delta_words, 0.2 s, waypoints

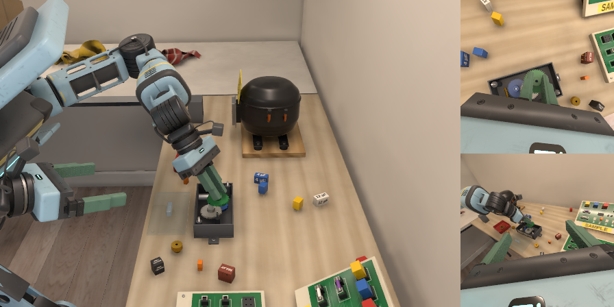R -224 463 654, 76 29 58, 62 -3 -79, 110. L -37 654 885, 49 83 -26, -48 0 -88, 16. Base. Camera 742, -1 53 85, 100 1 0

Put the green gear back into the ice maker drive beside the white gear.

R right 0 L left 2 down 20 near 12 cw 1 close 16 B500500500
